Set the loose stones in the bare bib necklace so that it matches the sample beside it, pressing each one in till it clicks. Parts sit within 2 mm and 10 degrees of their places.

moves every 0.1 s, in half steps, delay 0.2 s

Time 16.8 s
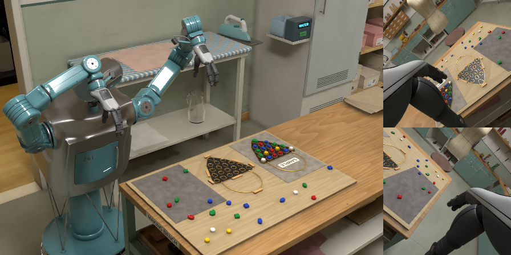C528 R429696627500600500560500420096t515488623i521606624m504606625e361671603 L511680704500600500439500580096t515512623i521394624m504394625e486682774

hold
Rm500498500
Ri498500500m500481499
Ri496500500m500456485
Ri495500500m501444462
Rm502457456
Ri498500500m502480467
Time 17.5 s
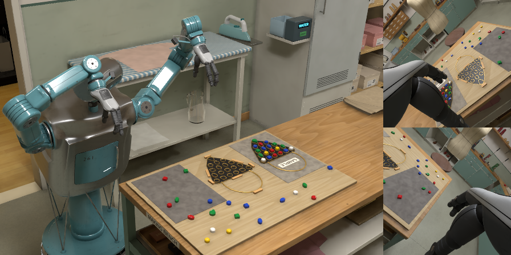C528 R429696627500600500560500420087t515488623i519605624m504575619e361671603 L511680704500600500439500580096t515512623i521394624m504394625e486682774

hold
Rm501498493
Rm500500495
Lm500502500
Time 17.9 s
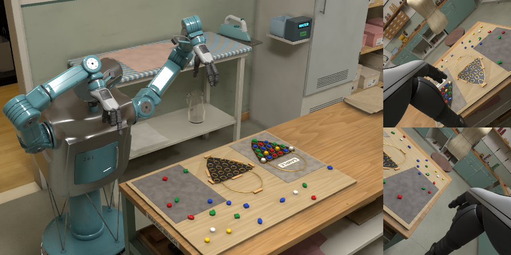C528 R429696627500600500560500420071t515488623i516605624m506543579e361671603 L511680704500600500439500580096t515512623i521394624m504394625e486682774

Li498500500m500519499
Li496500500m500544485
Li495500500m501556462
Lm502543456
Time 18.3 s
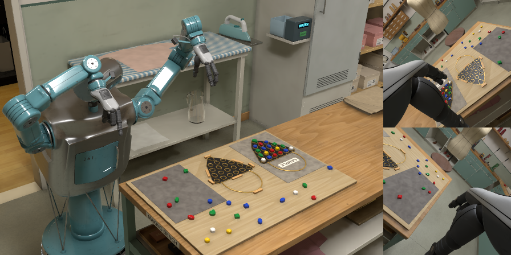C528 R429696627500600500560500420072t515488623i516605624m506544574e361671603 L511680704500600500439500580096t515512623i520394624m504405625e486682774

Li498500500m502520467
hold
Lm500502493
Li499501500m500500495
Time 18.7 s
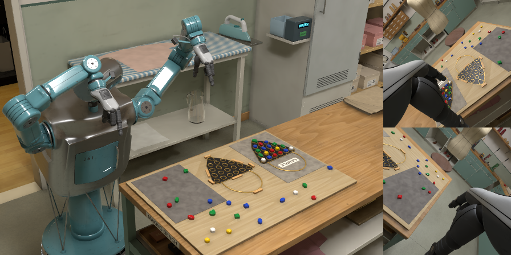C528 R429696627500600500560500420072t515488623i516605624m506544574e361671603 L511680704500600500439500580071t515512623i516396624m506456580e486682774

R488502490500498500500t500506501i499494501 L495508491500502500500t500494501i499506501
R469506475500496500500t500511501i499489501 L488520479500506500500t500489501i500511501
R467506474500496500500t500512501i500488501 L487520477t500488501i500514499
Rt500511499i500488495 L493510488t500489499i500513493
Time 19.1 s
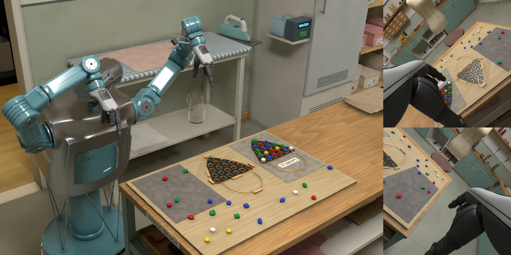C528 R427696626500600500561500421067t515491624i515602625m506544574e360672602 L510682703500600500440500580066t515509624i515399625m506457574e486683774

R497500499t500511494i500487488 Lt500490494i500513486
Rt500512487i501487483 Lt500488486i501512484
Rt500511484i501489487 Lt500488484i501510489
Rt501509487i501491493 Lt501490487
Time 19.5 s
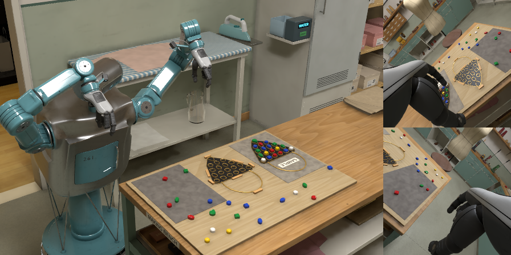C528 R424697624500600500562500422042t515506622i515583618m506544574e355674599 L509684701500600500441500581042t516494622i515418615m506456574e487683774

Ri500497498
R501502504504500499500i500497500 Li500503500
R504504509511500496500t500505499 Lt500497500i500501500
R506508515521500492500t500503500i501497500 Lt500496500i501504499m500500499
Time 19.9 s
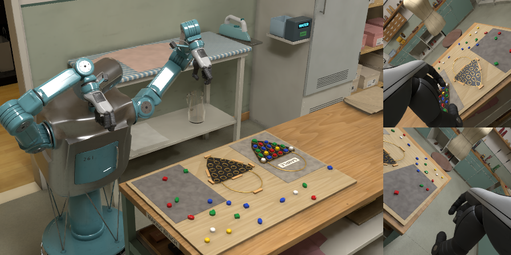C528 R424697624500600500562500422026t517517607i516574607m506544574e355674599 L509684701500600500441500581026t517482607i516426608m506456574e487683774

R508510522528500489500t500507499i501493498m500500497e491514486 Lt500498500i500501500m500500501
R511510530536500488500t500501500i500499500m500499500e488516485 Lt500499499i500503499m500500499
R512506538546502487500t500503499i500497499m500500499e487522482 Lt500495498i501506498m500500497
R512502543555504486500t500499501i499503501m500500502e489530476 Lt500501500i500501500m500500499
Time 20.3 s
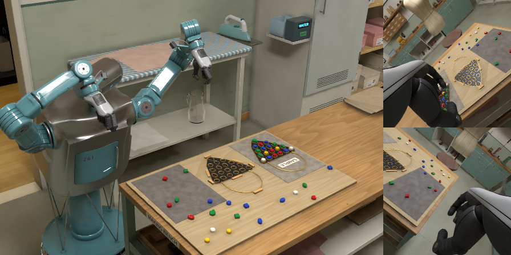C528 R425698628506598517563509423019t516522606i517569607m506544573e355676597 L509684701500600500441500581021t517479606i517428607m506456574e487683774

R509494548565506484500e484534474 Lt500500501i499498501m500500501
R507482553573508485500e481538473 Li499496502
R505468554582512486500e481542473
R503454548590516490500i500501500e479548472 Li500499500
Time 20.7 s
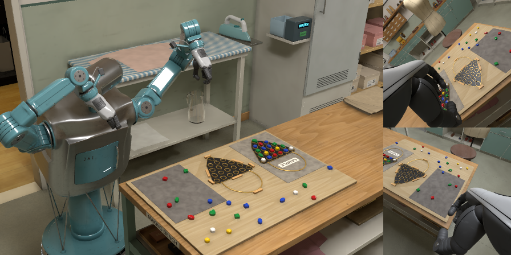C528 R428697639517582555562534430020t516522607i517571608m506543574e352682593 L509684701500600500441500581020t516478606i517430607m506456573e487683774

R498436539600518494500e471548475
R495418526609520500500
R491402505617520503500
R490394480623520509500
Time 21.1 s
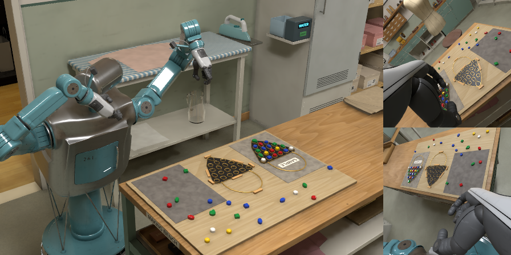C528 R429684650530528591558570459021t516522607i517572608m506543575e347691587 L509684701500600500441500581021t516478607i517428608m506456574e487683774

R488392456630518517500
R491404448633510531500e466548489
R502430454630498545500e476532494
R516456462624488556500e490522495
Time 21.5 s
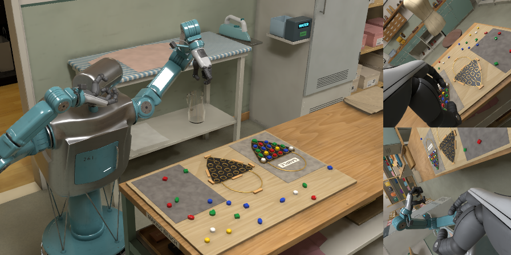C528 R427659644545451575549584525021t516522607i517572608m506543575e340703582 L509684701500600500442500581021t516478607i517428608m506456574e487683774

R527478458622484563500e497516497
R535492451621484566500e497516497
R541500438620488564500e497510499
R543502422619498560500
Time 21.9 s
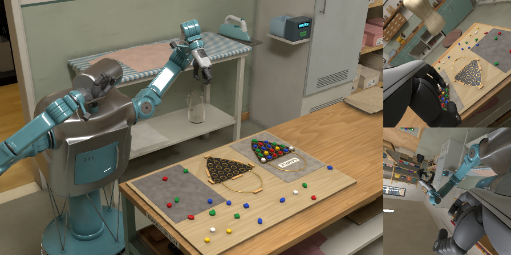C528 R432650633569430520516541590021t516522607i517572608m506543575e337708582 L509684701500600500441500581021t516478607i517428608m506456574e487683774

R543510411615510557500
R537530411611516556500e492498501
R529556418605518557500
R517574425598520557500
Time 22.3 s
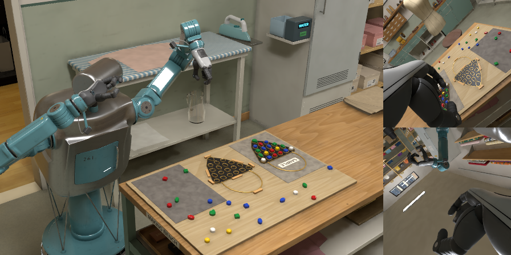C528 R442653614592471473515463591021t516522607i517572608m506543575e335709582 L509684701500600500441500581021t516478607i517428608m506456574e487683774

R494572427588526552500e482494504
R469560428576534544500e481496505
R449552434565538537500e477496507
R438550442558538536500e475496507
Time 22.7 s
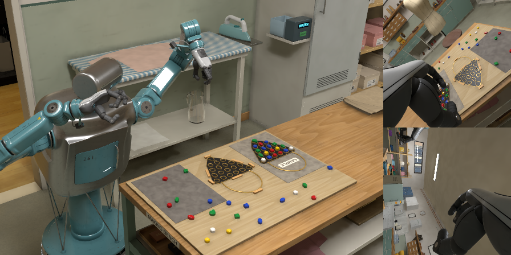C528 R443669598585532458550426545021t516522607i517572608m506543575e333708582 L509684701500600500441500581021t516478607i517428608m506456574e487683774

R431552453556536535500e477498507
R425554466551534534500e475498507
R422554476549534533500e478494508
R420550485544532532500e479496508
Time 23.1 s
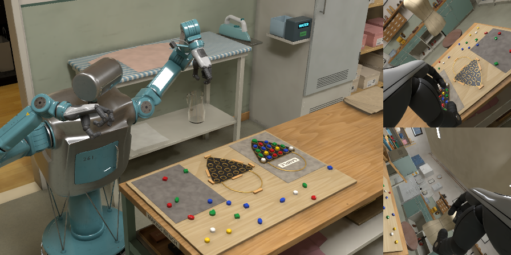C528 R429682587561569461574433496021t516522607i517572608m506543575e328708584 L509684701500600500441500581021t516478607i517428608m506456574e487683774

R418546497540528532500e483498506
R417544501535526530500e483502506
R423538505530524529500
R426532509528522528500
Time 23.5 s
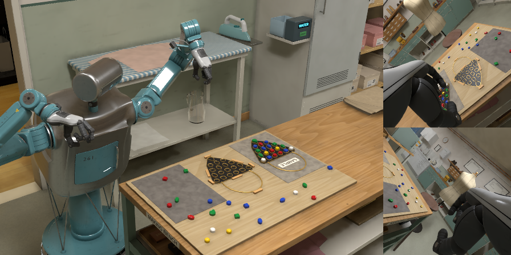C528 R410693585536590476582457461021t516522607i517572608m506543575e322707585 L509684701500600500441500581021t516478607i517428608m506456574e487683774

R430526512523520526500e489498504
R436522511519518523500e493500503
R444520510517514522500e493498505
R450514510513512518500e493496505
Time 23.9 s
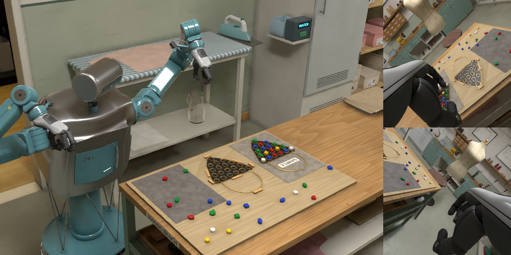C528 R394700588516598489580481443021t516522607i517572608m506543575e319707587 L509684701500600500441500581021t516478607i517428608m506456574e487683774

R459510509510510515500e494500502
R469508508509508512500e496500501
R476506505505506509500e496500501
R486504503e498500501
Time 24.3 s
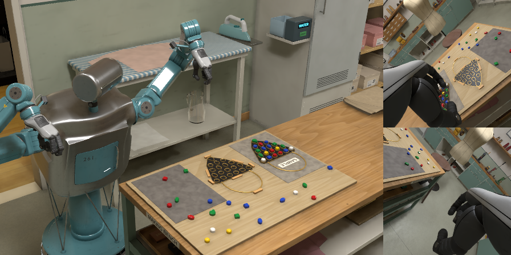C528 R384703590503600498576496435021t516522607i517572608m506543575e317707588 L509684701500600500441500581021t516478607i517428608m506456574e487683774

R494502500501502502500
R500500500
hold
hold
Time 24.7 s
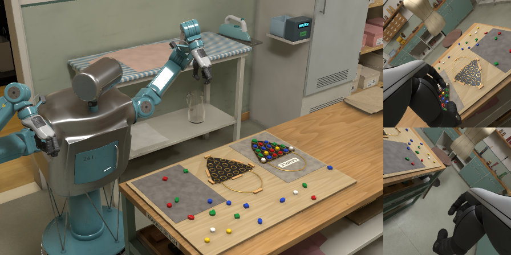C528 R381704591500600500574500433021t516522607i517572608m506543575e316708588 L509684701500600500441500581021t516478607i517428608m506456574e487683774

hold
L499500498500502500500
L494508483501504497500
L483522460500508496500e486484497
L470538437500514496500e473470495
L460556423501516497500e467464491
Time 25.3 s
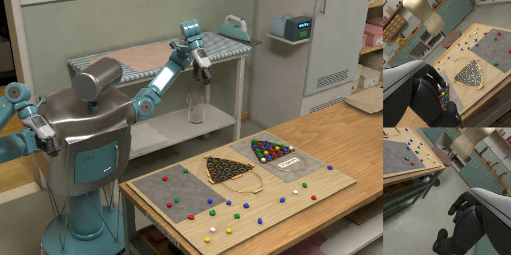C528 R381704591500600500574500433021t516522607i517572608m506543575e316707588 L509684699500600500443500582021t516478607i517428608m506456574e487683774

L457570424500516500500e466462489
L459574436500514504500e469466490
L469560456498510505500e474476493
L480538475497506503500e483488496
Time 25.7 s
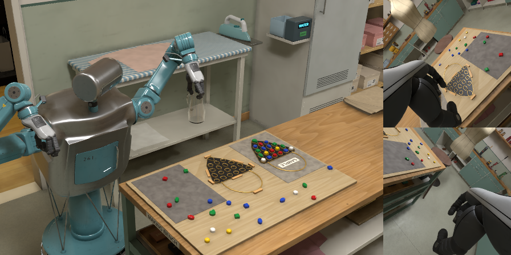C528 R381704591500600500574500433021t516522607i517572608m506543575e317708588 L501695685503600501451500587021t516478607i517428608m506456574e480675772

hold
hold
L500500500
hold
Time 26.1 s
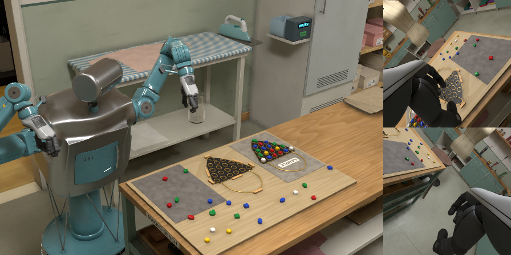C528 R381704591500600500574500433021t516522607i517572608m506543575e317708588 L497704679501600500456500590021t516478607i517428608m506456574e477672770

hold
B503502502
B509508506
B518516512
B526525519
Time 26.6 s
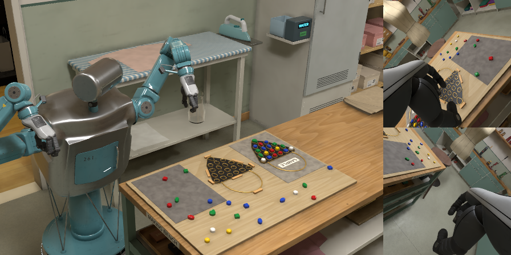C528 R382704591500600500575500433021t516522607i517572608m506543575e317708587 L497704679501600500456500590021t516478607i517428608m506456574e477672771

B534532524
B539537527
B543540530
B545543532
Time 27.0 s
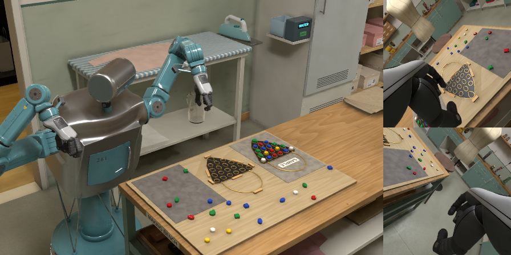C528 R403704589500600500578500437021t516522607i517572608m506543575e339708583 L513704683501600500451500587021t516478607i517428608m506456574e489672774

B546544533
B545543532
B542540530
B538535527
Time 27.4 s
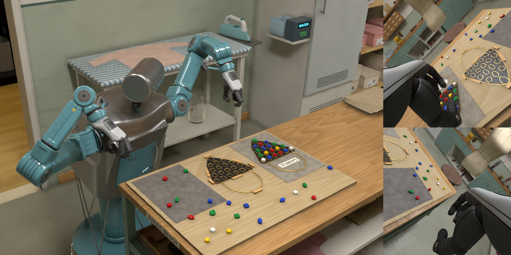C528 R443704589500600500584500445021t516522607i517572608m506543575e380708576 L544704693500600500443500582021t516478607i517428608m506456574e510672781

B532529523
B525523518
B516516512
B508507505
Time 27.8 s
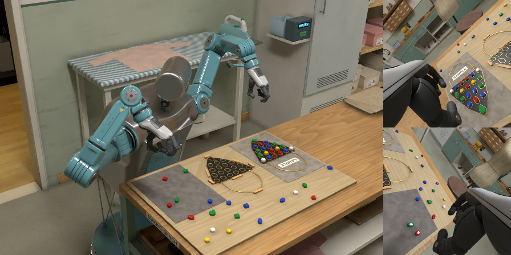C528 R478704592500600500588500453021t516522607i517572608m506543575e416708574 L569704704500600500436500577021t516478607i517428608m506456574e528672789

L496498500500500500500
hold
hold
hold
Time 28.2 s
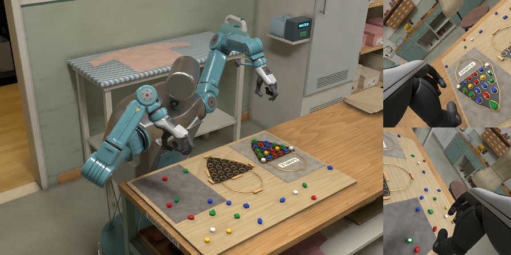C528 R487704593500600500589500454021t516522607i517572608m506543575e425708574 L576704708500600500434500576021t516478607i517428608m506456574e533672792

hold
hold
R498492502 L498492502e511502505
R496478502e502484504 L496478502e521496510
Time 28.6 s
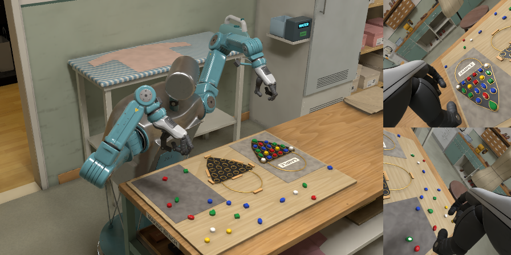C528 R486704593500600500589500454021t516522607i517572608m506543575e425708574 L575704708500600500434500576021t516478607i517428608m506456574e533672792

R496460504498500498500e503470506 L496462504498500498500e523482510
R496448502e503458510 L496448502e519468506
R498444502e503454510 L498444502e514460503
R500450500e501454510 L500448500e508456499
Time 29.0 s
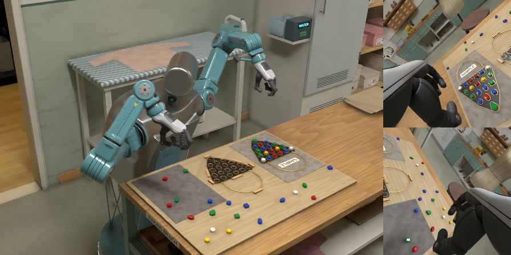C528 R486697594501600499589499454021t516522607i517572608m506543575e425704575 L575698708501600499434501576021t516478607i517428608m506456574e536671793

R502456500e499458510 L502456500e504456500
R502460498e499462508 L502460498e504456500
R502462498e499464508 L504462498500500500500e506456499
R504468498502500500500e493466509 L504470498e506458499
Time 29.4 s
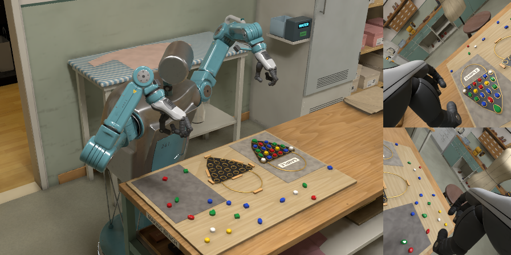C528 R485687594501600499589499454021t516522607i517572608m506543575e425694577 L575687708501600499434501575021t516478607i517428608m506456574e538662793

R504484498502500502500e493478507 L504484496500500502500e508472499
R504498496 L504498496e508490499
Le506502499
L500500500
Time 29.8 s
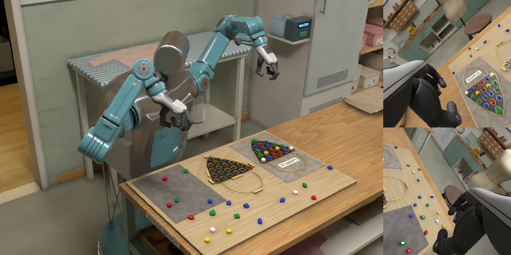C528 R486682594500600500589500454021t516522607i517572608m506543575e424688579 L575682708500600500434500575021t516478607i517428608m506456574e539654793

hold
hold
E497502
E479515
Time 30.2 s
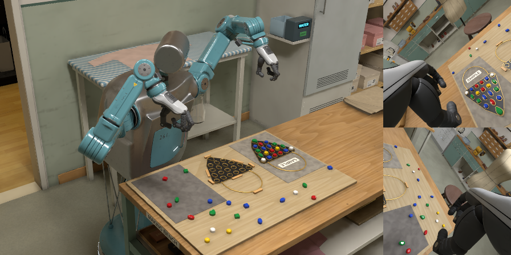C528 R486682593500600500589500454021t516522607i517572608m506543575e424688579 L575682708500600500434500575021t516478607i517428608m506456574e540654793

E449538
E416562
E394578
E388581
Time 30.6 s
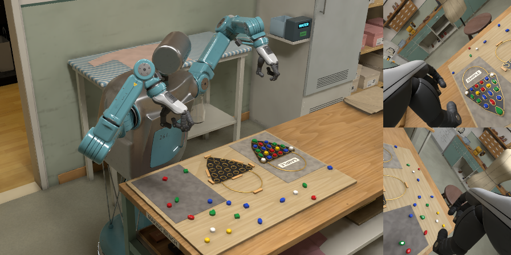C528 R486682593500600500589500454021t516522607i517572608m506543575e424688579 L575682708500600500434500575021t516478607i517428608m506456574e540654793

E403571
E434549
hold
hold
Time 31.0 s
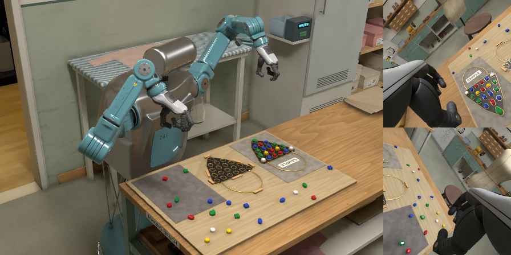C528 R486682593500600500589500454021t516522607i517572608m506543575e424688579 L575682708500600500434500575021t516478607i517428608m506456574e540654793

hold
hold
hold
hold
hold
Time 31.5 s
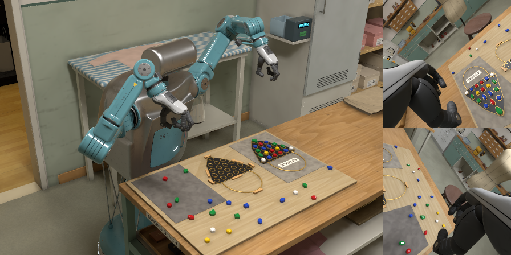C528 R486682593500600500589500454021t516522607i517572608m506543575e424688579 L575682708500600500434500575021t516478607i517428608m506456574e540654793

hold
L498498504501502499500
L497494508500504497500
L494490514499508496500e494510514
L491488517497510494500e491512520
L488488522496512493500e489518524
L485486525497516491500e488522528
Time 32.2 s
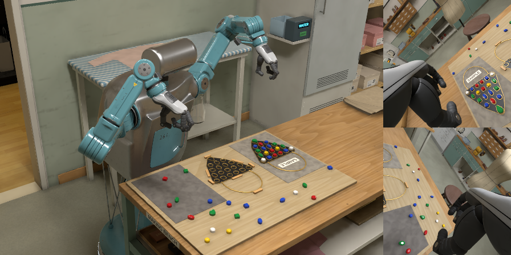C528 R486682593500600500589500454021t516522607i517572608m506543575e424688579 L575681709502600499437502577021t516478607i517428608m506456574e539655795

L484484529496520490500e489528529
L479482531496524487500e489532532
L475482532495526486500e491538534
L472482532495530483500e492542532
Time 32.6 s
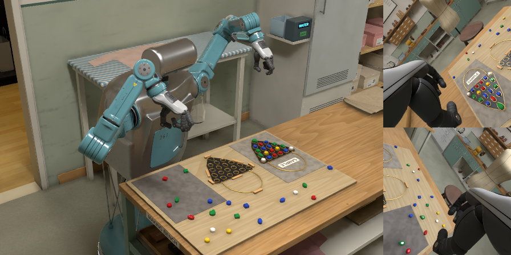C528 R486682593500600500589500454021t516522607i517572608m506543575e424688579 L572678714508600496446508584021t516478607i517428608m506456574e537660801

L471484530495534480500e496548531
L468486530494536476500e499552528
L465486527494538473500e502554526
L461488523495542469500e508554520
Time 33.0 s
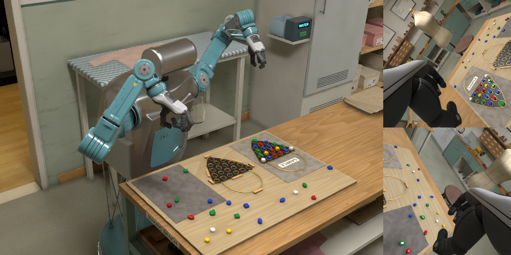C528 R486682593500600500589500454021t516522607i517572608m506543575e424688579 L567674721519598489468517593021t516478607i517428608m506456574e536669808

L460488519495546466500e515556513
L457490516495548460500e521558508
L454490513495550457500e523554503
L450490509497552453500e528546495
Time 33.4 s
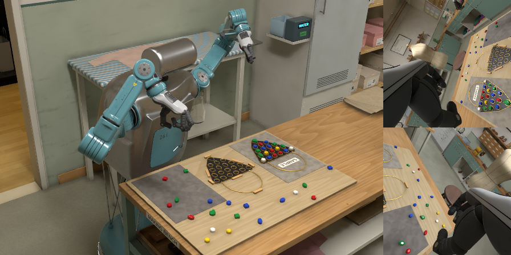C528 R486682593500600500589500454021t516522607i517572608m506543575e424688579 L560671725535590476502525597021t516478607i517428608m506456574e537681812

L450490506496552449500e533540488
L449492502497554445500e536532483
L446492499497554442500e540522478
L460498496500542456500e546516467
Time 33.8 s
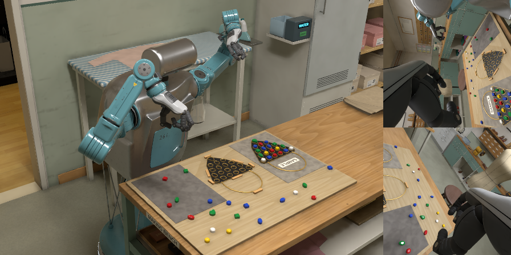C528 R486682593500600500589500454021t516522607i517572608m506543575e424688579 L550668726552574456545520587021t516478607i517428608m506456574e544692811

L504510490507508502500e551510457
L548524484513472548500e548502455
L566528476515452568500e544498456
Re499500499 L566526471515444568500e539490457
